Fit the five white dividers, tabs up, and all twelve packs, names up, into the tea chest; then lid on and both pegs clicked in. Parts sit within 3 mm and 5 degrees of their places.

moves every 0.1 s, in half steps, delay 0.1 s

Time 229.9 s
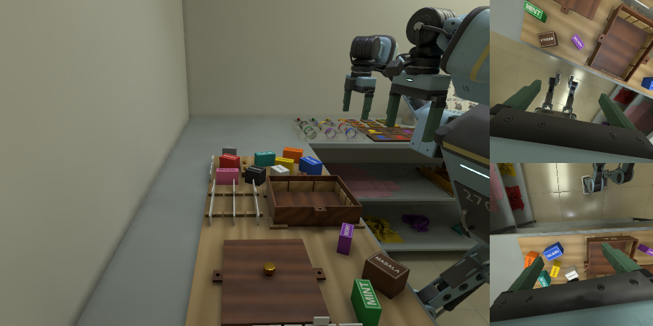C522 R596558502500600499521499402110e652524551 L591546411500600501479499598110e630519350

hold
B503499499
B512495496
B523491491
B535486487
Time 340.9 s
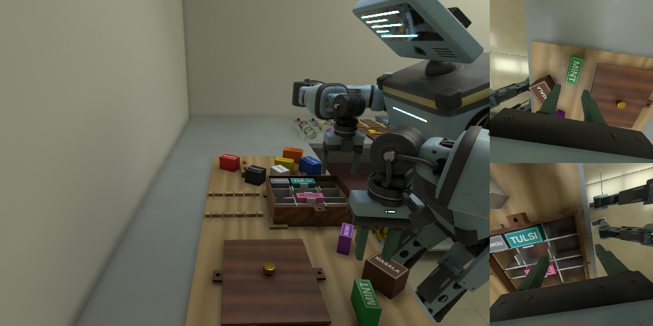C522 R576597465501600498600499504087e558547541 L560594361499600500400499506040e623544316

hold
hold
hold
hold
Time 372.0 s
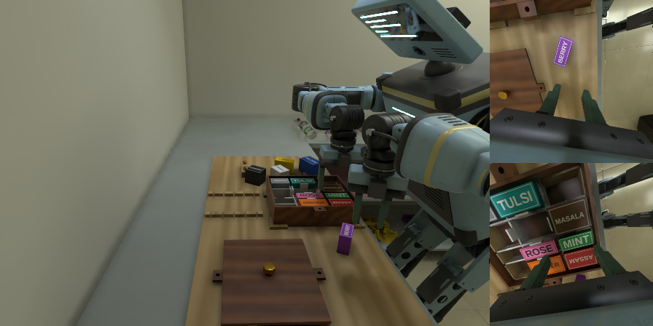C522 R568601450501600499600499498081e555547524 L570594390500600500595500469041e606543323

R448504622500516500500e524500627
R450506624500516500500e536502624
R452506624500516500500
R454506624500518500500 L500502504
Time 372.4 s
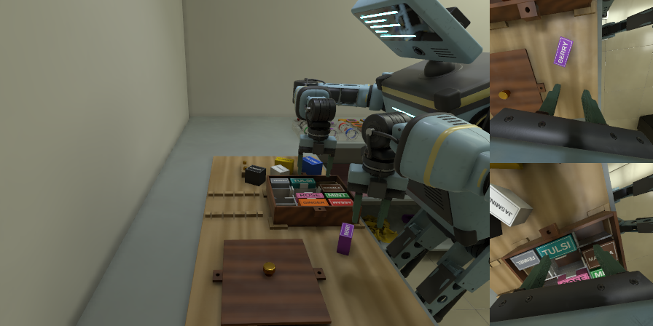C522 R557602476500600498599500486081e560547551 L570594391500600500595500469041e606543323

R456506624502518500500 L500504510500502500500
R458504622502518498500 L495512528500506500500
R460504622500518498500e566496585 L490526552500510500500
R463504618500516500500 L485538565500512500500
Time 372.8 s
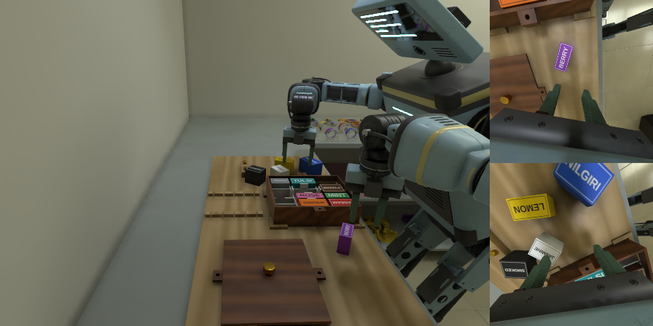C522 R548603502501600498596499473081e573548573 L569596395500600500594500466041e603543324

R467504611500514500500 L485542563500512500500
R476504585500512500500 L490536548500508500500
R486504553502508500500 L495524526500504500500
R493504526 L498512508
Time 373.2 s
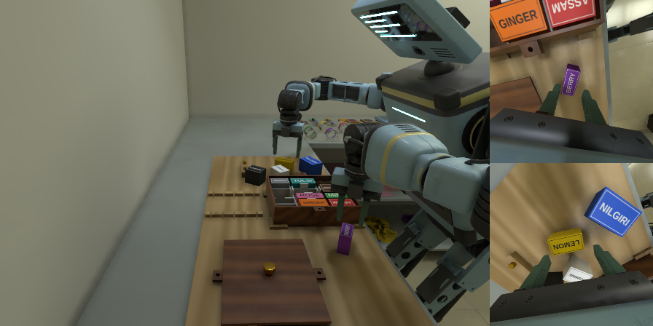C522 R542604523501600498593499464081e586548587 L566604407500600500591500459041e590547333

R498502510
hold
hold
hold
L500500500
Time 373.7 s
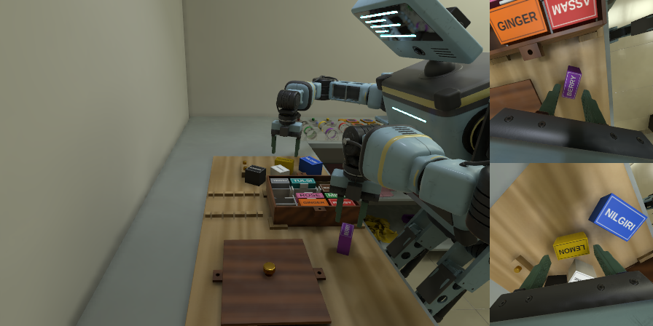C522 R541604526500600499593499463081e587548588 L566605407500600500591500459041e589548334

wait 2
L500502500
L500506500
L500512500
L500520500
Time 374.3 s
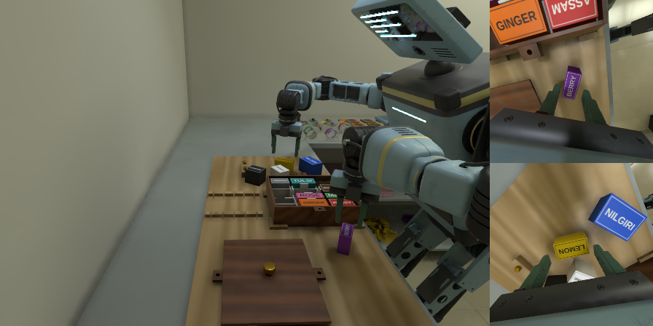C522 R541604525500600499593499463081e587548588 L566606407500600500591500459041e589548334

L500524500
L500528500
L500526500
L500522500502500500497
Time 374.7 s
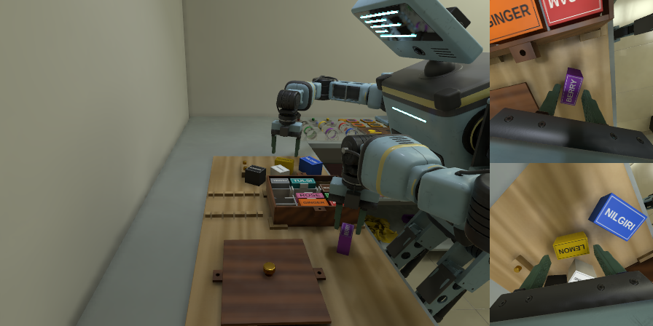C522 R541604525500600499593499463081e587548588 L566611407500600500591500459041e589551334

L500516502
L500508500500500500497
hold
L500500500500500500497
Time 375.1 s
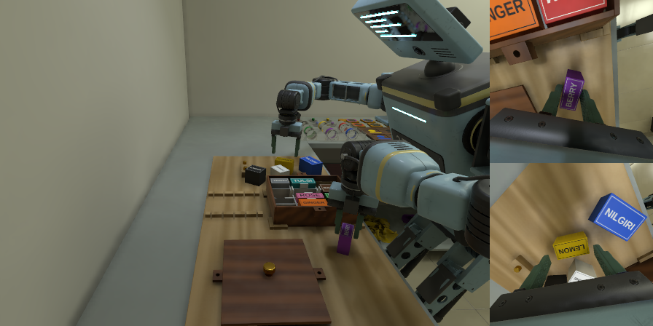C522 R541604525500600499593499463081e587548588 L566614407500600501591500459035e590552334

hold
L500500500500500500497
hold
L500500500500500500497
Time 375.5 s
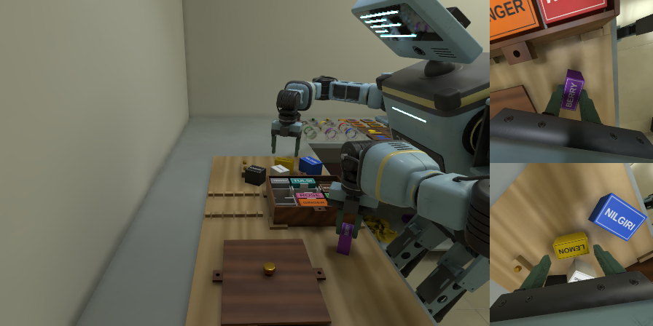C522 R541604525500600499593499463081e587548588 L566614407500600501591500459029e590552334

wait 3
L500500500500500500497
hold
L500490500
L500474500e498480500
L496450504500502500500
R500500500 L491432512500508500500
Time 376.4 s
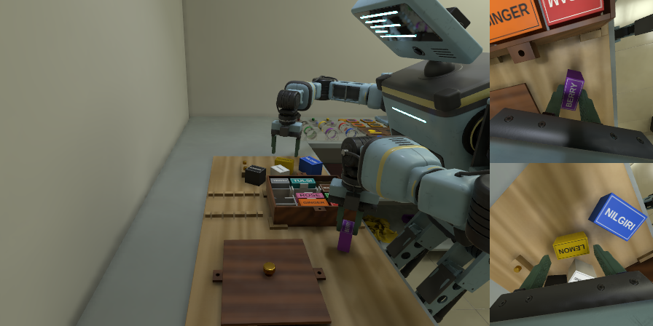C522 R541604525500600499593499463081e587548588 L566610407500600501591500459029e589551334

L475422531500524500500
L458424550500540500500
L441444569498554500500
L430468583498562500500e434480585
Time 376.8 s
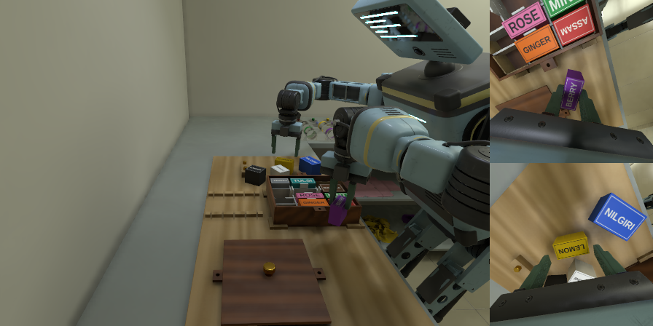C522 R541604525500600499593499463081e587548588 L559594415500600501580500440029e583543340

L426488591500566500500e438490593
L426500589502568502500e446498596
L426508589502568502500e454504594
L426506585502566502500
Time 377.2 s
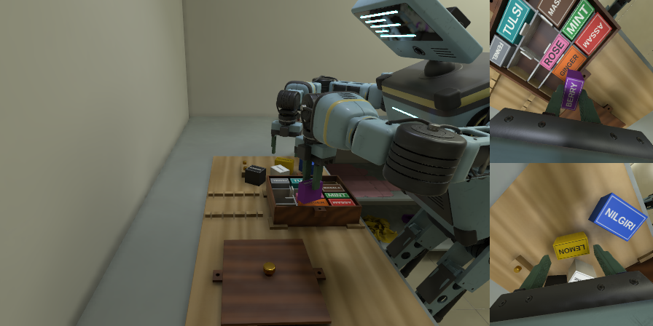C522 R541605525500600499593499463081e587548588 L544592434501600500542500409029e570541359

L439506571500554502500
L453508554500542502500
L473506531500526502500
L487504511
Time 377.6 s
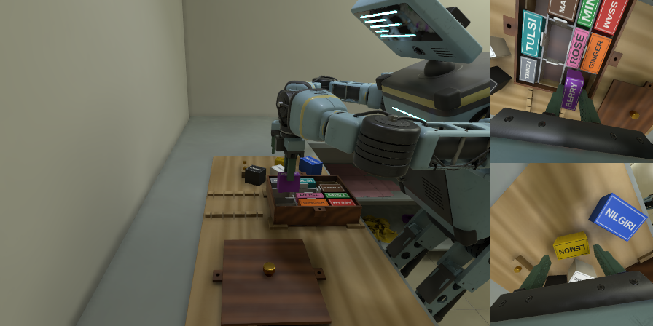C522 R541604526500600499593499463081e587548588 L532593448501600500507500400029e564542377

L496504502
L498502500502500500500
hold
L500500500
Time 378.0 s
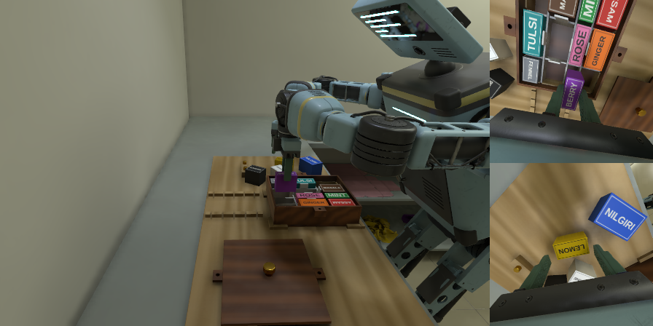C522 R541604525500600499593499463081e587548588 L531594448500600500504500400029e563542379

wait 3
L500502500
L502504500
L502512500
L500520500498500500500
